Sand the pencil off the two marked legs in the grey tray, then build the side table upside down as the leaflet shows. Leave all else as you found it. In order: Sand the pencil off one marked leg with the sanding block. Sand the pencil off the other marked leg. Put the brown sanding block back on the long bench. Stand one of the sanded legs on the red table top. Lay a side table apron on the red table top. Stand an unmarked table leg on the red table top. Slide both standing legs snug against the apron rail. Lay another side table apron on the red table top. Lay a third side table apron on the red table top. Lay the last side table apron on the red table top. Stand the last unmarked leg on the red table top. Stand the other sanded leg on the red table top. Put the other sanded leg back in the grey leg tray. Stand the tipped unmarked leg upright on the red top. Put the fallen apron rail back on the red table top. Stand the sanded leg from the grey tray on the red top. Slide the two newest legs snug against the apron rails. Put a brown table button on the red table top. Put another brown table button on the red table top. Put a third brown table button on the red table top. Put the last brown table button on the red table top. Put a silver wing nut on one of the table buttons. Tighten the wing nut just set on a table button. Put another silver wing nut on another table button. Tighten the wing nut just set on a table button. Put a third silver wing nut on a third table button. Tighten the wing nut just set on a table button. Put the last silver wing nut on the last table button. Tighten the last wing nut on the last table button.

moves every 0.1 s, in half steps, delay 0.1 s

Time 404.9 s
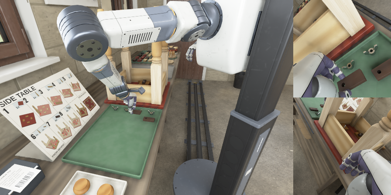C528 R593578545500599486407495464060t515509624i521584625m504585626r487585622l472587609e672553512 L480614431500600500474500403011t515470624i515434625m506456563r490457556l478459551e465508351

hold
L498474499
L497448497501502498500
L490424496504502495500e528466456
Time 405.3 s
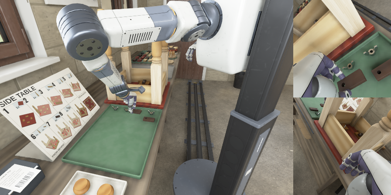C528 R593578546500599486407495464060t515509624i521584625m504585626r487585622l472587609e672553512 L480612430500600500474500403011t515470624i515434625m506456563r490457556l478459551e465508350

L487418494508504494500e535468451
L478408492512506492500e546474442
L471402485514510491500
L467404477515516492500
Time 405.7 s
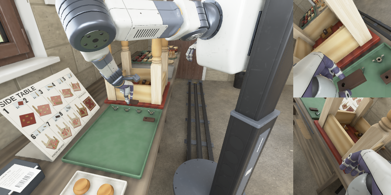C528 R593578546500599486407495464060t515509624i521584625m504585626r487585622l472587609e672553512 L477595429504600506471507404011t515470624i515434625m506456563r490457556l478459551e472501340

L465414467520522496500
L478444473521528500500
L496486499520532504500
L511518536518532507500
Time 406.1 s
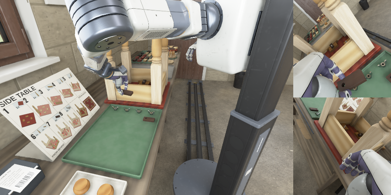C528 R593578545500599486407495464060t515509624i521584625m504585626r487585622l472587609e672553512 L472581425507598517457519412011t515470624i515434625m506456563r490457556l478459551e482500330

L516532575513530509500
L518526601509526508500
L516516612508520507500
L512506617508516507500
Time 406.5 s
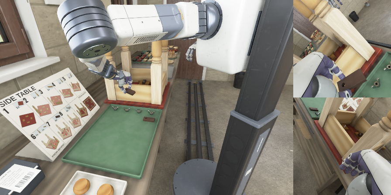C528 R593578546500599486407495464060t515509624i521584625m504585626r487585622l472587609e672553512 L475586439506597524440523423011t515470624i515434625m506456563r490457556l478459551e473505339

L507498617506514505500
L505490616503512505500
L502486616503510505500
L509486611505512504500
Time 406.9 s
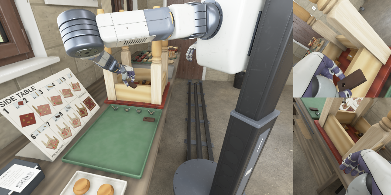C528 R593578545500599486407495463060t515509624i521584625m504585626r487585622l472587609e672553512 L476585462505596527433523430011t515470624i515434625m506456563r490457556l478459551e461509358

L522492602506514502500e471508597
L547506583504518501500e478506595
L573524559499522504500
L591542545493526505500
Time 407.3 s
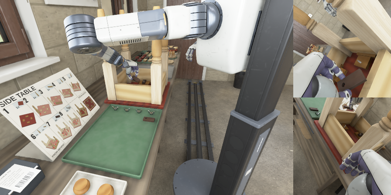C528 R593578546500599486407495464060t515509624i521584625m504585626r487585622l472587609e672553512 L482585481507596528425524438011t515470624i515434625m506456563r490457556l478459551e455511378

L592552546486528507500
L578558557482530508500
L560562571480530511500e514516645
L540562582478530513500e529520653
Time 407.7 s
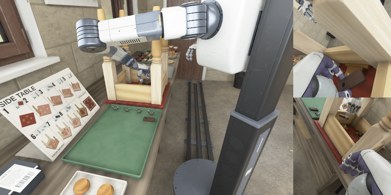C528 R593578545500599486407495464060t515509624i521584625m504585626r487585622l472587609e672553512 L498595490507598518414515452011t515470624i515434625m506456563r490457556l478459551e454515398

L522562591477530512500e546526657
L510554583479526508500
L503542569485520508500
L499526544492512506500
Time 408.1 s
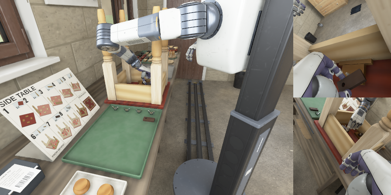C528 R593578546500599486407495464060t515509624i521584625m504585626r487585622l472587609e672553512 L502606506502600503405503468011t515470624i515434625m506456563r490457556l478459551e462520427

L497510521
hold
hold
hold
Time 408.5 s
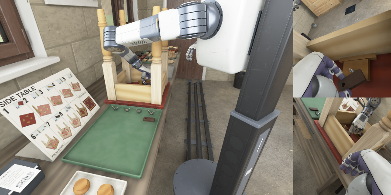C528 R593578545500599486407495464060t515509624i521584625m504585626r487585622l472587609e672553512 L502609510500600500404500471011t515470624i515434625m506456563r490457556l478459551e466523435

L518502495
L536504492
L550504488
L549504490e502490507
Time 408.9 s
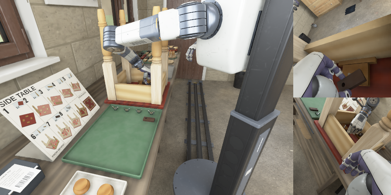C528 R593578546500599486407495464060t515509624i521584625m504585626r487585622l472587609e672553512 L506609509500600500404500471011t515470624i515434625m506456563r490457556l478459551e466523435

L535506493
L518510497
L506514500
L501514498
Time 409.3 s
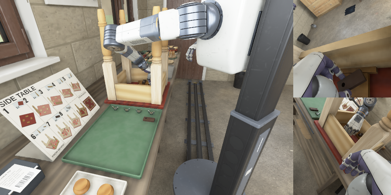C528 R593578546500599486407495464060t515509624i521584625m504585626r487585622l472587609e672553512 L512611507500600500404500471011t515470624i515434625m506456563r490457556l478459551e467522436

L500508500
hold
hold
L500510500
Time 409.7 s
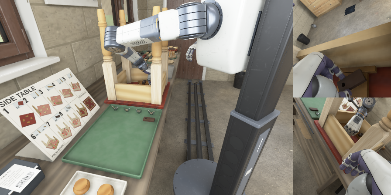C528 R593578545500599486407495464060t515509624i521584625m504585626r487585622l472587609e672553512 L512612507500600500404500471011t515470624i515434625m506456563r490457556l478459551e467523437

L500518500
L500522500
L500520500
L500516500
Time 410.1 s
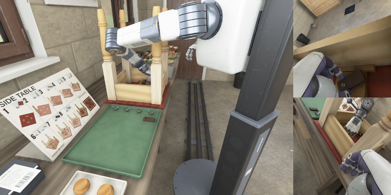C528 R593578546500599486407495464060t515509624i521584625m504585626r487585622l472587609e672553512 L512615507500600500404500471011t515470624i515434625m506456563r490457556l478459551e468525437

L501512498t502493498i501508498
L500506500t500498499i500503499
Lt500501500i500499500
Lt500503500i500497500
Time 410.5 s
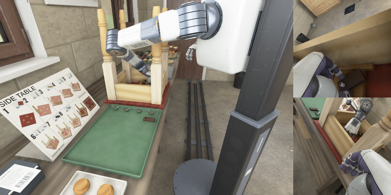C528 R593578546500599486407495464060t515509624i521584625m504585626r487585622l472587609e672553512 L512617507500600500404500471012t515471624i515434625m506456563r490457556l478459551e468527437

Lt500503500i500496500
hold
Lt500503500i500499500m500501503r500502502l500501501
Lm500501507r500501504l500501503
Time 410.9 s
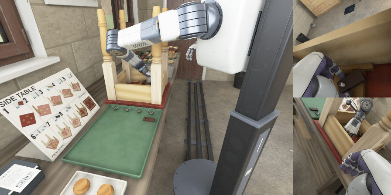C528 R593578545500599486407495464060t515509624i521584625m504585626r487585622l472587609e672553512 L512617507500600500404500471017t515474624i515430625m506456563r490457556l478459551e468527437

L500498500m500502507r500503505l501502506
L500490500m500500506r500501506l500500504
L500480497m500500502r500500504l500500502
L495478485500504500500m500500502r500500504l500500502
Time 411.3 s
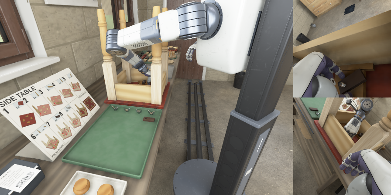C528 R593578546500599486407495464060t515509624i521584625m504585626r487585622l472587609e672553512 L512616507500600500404500471017t515476624i515430625m506457570r490460562l478460556e468527437

L487484470497510500500m500500502r500500502
L470490471498518499500r500500502e489490485
L459494483500524500500m500500502l501500502
L454500492500526500500m500499502r500500501
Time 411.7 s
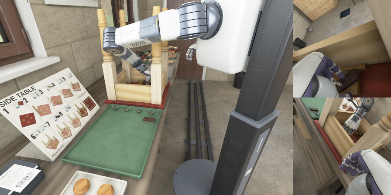C528 R593578545500599486407495464060t515509624i521584625m504585626r487585622l472587609e672553512 L509613503500600500402500479017t515476624i515430625m506457572r490460565l478460558e466524434

L460506494500526500500
L474512496500516500500
L489518498
L498518499l500501501
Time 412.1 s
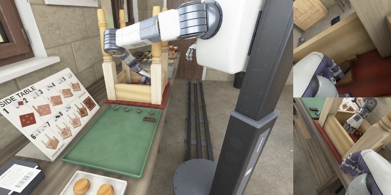C528 R593578546500599486407495464060t515509624i521584625m504585626r487585622l472587609e672553512 L502614502500600500400500493018t515476624i515430625m506457574r490460566l479460559e466526434

L503514500
L510506501
L516502500
L520500496500498500500
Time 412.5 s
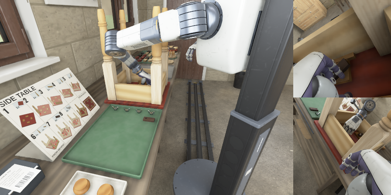C528 R593578546500599486407495464060t515509624i521584625m504585626r487585622l472587609e672553512 L503617502500600500400500492018t515476624i515430625m506457574r490460566l479461560e467528435

L521500494500496500500
L521500494500492500500
L523500498500488500500
L520500501500488500500
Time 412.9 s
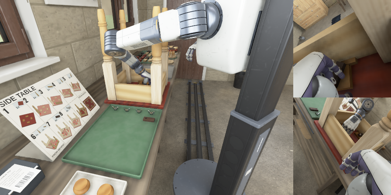C528 R593578545500599486407495464060t515509624i521584625m504585626r487585622l472587609e672553512 L507617501500600500401500489018t515476624i515430625m506457574r490460566l479461560e467527434

L516500503500492500500e500494506
L509500502500496500500
L506500502
hold
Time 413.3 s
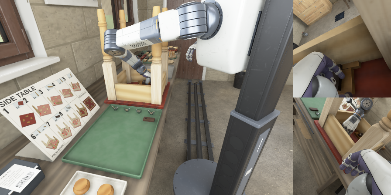C528 R593578545500599486407495464060t515509624i521584625m504585626r487585622l472587609e672553512 L510617501500600500401500484018t515476624i515430625m506457574r490460566l479461560e467526435

hold
hold
L494474498500498500500t500504500i500497500
L487448491500494500500
L474424478501480498500t500503500i500497500e463444452
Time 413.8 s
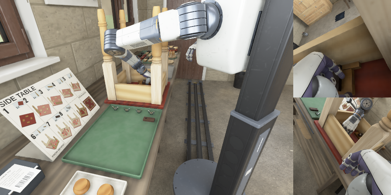C528 R593578546500599486407495464060t515509624i521584625m504585626r487585622l472587609e672553512 L510616501500600500401500484019t515477624i515430625m506457574r490460566l479461560e466526434

L468420461501470498500
L461416445501464498500
L457418433500464497500
L457422425498466496500
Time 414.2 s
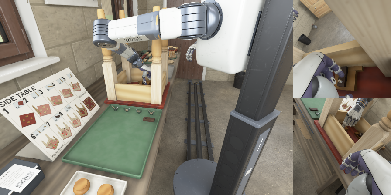C528 R593578546500599486407495464060t515509624i521584625m504585626r487585622l472587609e672553512 L504601495500600501405501467023t515480624i515427625m506457574r490460566l479461560e458514421

L454426422498466496500e476452378
Re502496501 L444436422497468495500e487460378
L430452425495470496500e496474385
L416468432494478498500e502494398
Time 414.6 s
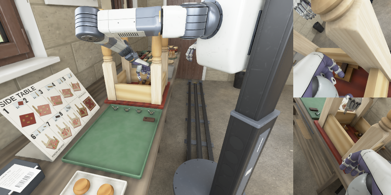C528 R593578546500599486407495464060t515509624i521584625m504585626r487585622l472587609e672552512 L495586480503600501415503447023t515480624i515427625m506457574r490460566l479461560e453505398

L408478438493486499500e507498416
L413486445489496506500e506494447
L424490447484502515500e506488463
L450490448480506525500
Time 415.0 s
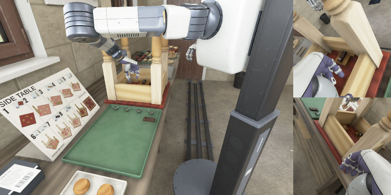C528 R593578545500599486407495464060t515509624i521584625m504585626r487585622l472587609e672552512 L478581467503600497422500438023t515480624i515427625m506457574r490460566l479461560e454504381

L476496442478508531500
L510510434478504534500
L535530430480500533500
L555554440488492526500
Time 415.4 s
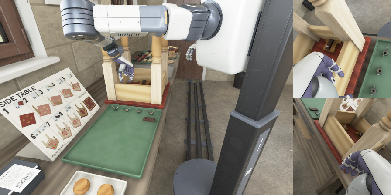C528 R593578546500599486407495464060t515509624i521584625m504585626r487585622l472587609e672553512 L472581456484597484422478442023t515480624i515427625m506457574r490460566l479461560e455502375

L564574455496484520500
Re498500499 L565590472505478512500e501536496
L563596483512474505500
L553594488515470498500
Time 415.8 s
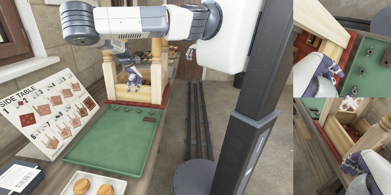C528 R593578545500599486407495464060t515509624i521584625m504585626r487585622l472587609e672553512 L483593446472593477432464437023t515480624i515427625m506457574r490460566l479461560e456505373

L546588487519468493500
L538574480520466489500
L531556471522468487500
L521538460520468486500
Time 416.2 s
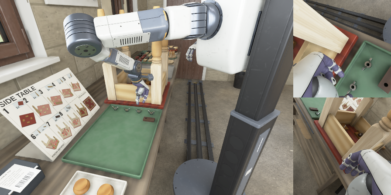C528 R593578546500599486407495464060t515509624i521584625m504585626r487585622l472587609e672553512 L492610443479596483445474420023t515480624i515427625m506457574r490460566l479461560e456513373

L519524450519468485500
L516508439520468483500
L513498434519470485500
L510490440515476486500
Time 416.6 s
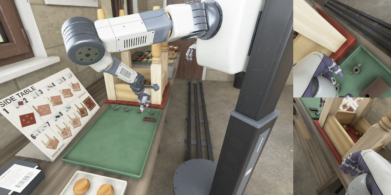C528 R593578545500599486407495464060t515509624i521584625m504585626r487585622l472587609e672553512 L497616435492599493462490408023t515480624i515427625m506457574r490460566l479461560e460514360

L507490456509484489500
L503494476505492494500
hold
hold
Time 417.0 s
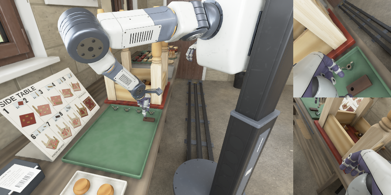C528 R593578545500599486407495464060t515509624i521584625m504585626r487585622l472587609e672553512 L499614426500600500473500404023t515480624i515427625m506457574r490460566l479461560e466509350

hold
hold
L499518502
L500536503
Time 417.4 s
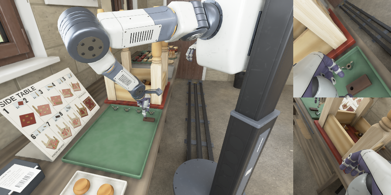C528 R593578545500599486407495464060t515509624i521584625m504585626r487585622l472587609e672553512 L499614426500600500474500404023t515480624i515427625m506457574r490460566l479461560e466509349

L500546503500498500500
L500542500
L500532500
L501522498
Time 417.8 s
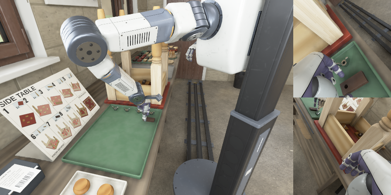C528 R593578546500599486407495464060t515509624i521584625m504585626r487585622l472587609e672553512 L499622426500600500474500403023t515480624i515427625m506457574r490460566l479461560e463513355

L500512500
hold
hold
Lt500494500i500505500
Lt500489500i500511500
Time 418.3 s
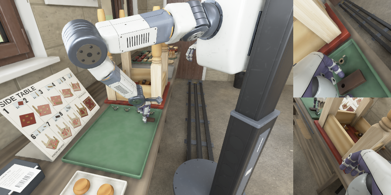C528 R593578545500599486407495464060t515509624i521584625m504585626r487585622l472587609e672553512 L499624426500600500474500403023t515480624i515427625m506457574r490460566l479461560e462515357

Lt500495500i500506500
Lt500495499i500505499m500500499r500500499l500499499
Lt501492498i501508498m500500497r500500497l501500497
Lt501489497i501510497
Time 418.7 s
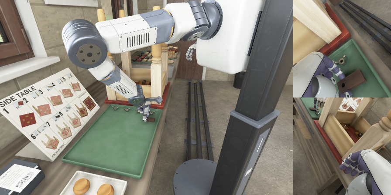C528 R593578546500599486407495464060t515509624i521584625m504585626r487585622l472587609e672553512 L499624426500600500474500403013t515473624i515433625m506456574r490460566l479461560e462515357

L500496500m500500497r500500497l501499497
L500478500i501510498m500500497r500500497l501500497
L500456500m500500497
L500448500m500500497r500500497l500500498
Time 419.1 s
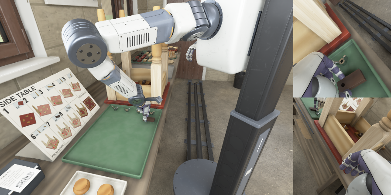C528 R593578546500599486407495464060t515509624i521584625m504585626r487585622l472587609e672553512 L499623426500600500474500403010t515471624i515434625m507456570r490460562l479460556e462514356

L501454498m500500497r500500497l500500498
L502472501
Lm500500497r500499498l500499498
L500500500
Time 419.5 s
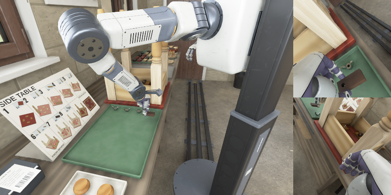C528 R593578545500599486407495464060t515509624i521584625m504585626r487585622l472587609e672553512 L499615426500600500475500403010t515471624i515434625m507456567r490460559l479461553e465509350

hold
Lm500499498r499499499l500499499
L499490502497500500500
L496470507496502499500
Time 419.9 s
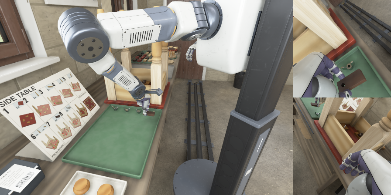C528 R593578545500599486407495464060t515509624i521584625m504585626r487585622l472587609e672553512 L499615426500600500474500403011t515471624i515434625m507456564r490459557l479459552e465509350

L494456513493504499500t500491498i502510497r500499499l500499499
L486456525491506498500
L480462535487510497500
L475466544487512494500
